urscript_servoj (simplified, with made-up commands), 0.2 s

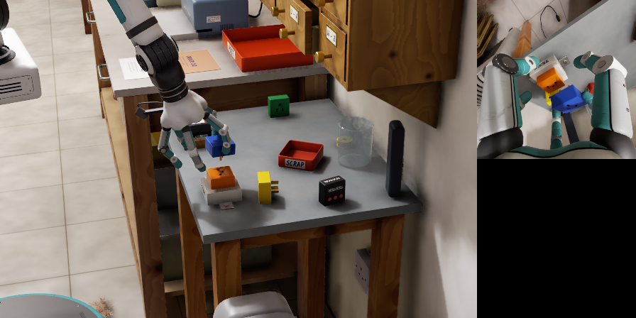R joints 48 31 118 38 23 -77, 450 -340 106, 32 0 -95, 94 -8 32, 97, tips 0 -56 146, 54 -17 147, 33 46 146, -34 46 147, -54 -17 147. Torso joints 723. Base. Camera -78 -1810 872, 35 82 -45, 92 -40 -3
servoj([0.8337, 0.5354, 2.0546, 0.6578, 0.4025, -1.3457])
rq_move(98)
set_thumb([0.000, -0.056, 0.146])
set_index([0.054, -0.017, 0.147])
set_middle([0.033, 0.046, 0.146])
set_ring([-0.034, 0.046, 0.147])
set_little([-0.054, -0.017, 0.147])
set_torso([0.723])
set_base([0.000, 0.000, 0.0000])

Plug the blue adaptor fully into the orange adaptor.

servoj([0.8673, 0.5539, 2.0759, 0.8268, 0.3345, -1.4684])
rq_move(102)
set_thumb([0.000, -0.056, 0.147])
set_index([0.054, -0.018, 0.147])
set_middle([0.031, 0.045, 0.146])
set_ring([-0.031, 0.045, 0.147])
set_little([-0.054, -0.018, 0.147])
set_base([0.000, 0.000, -0.0001])
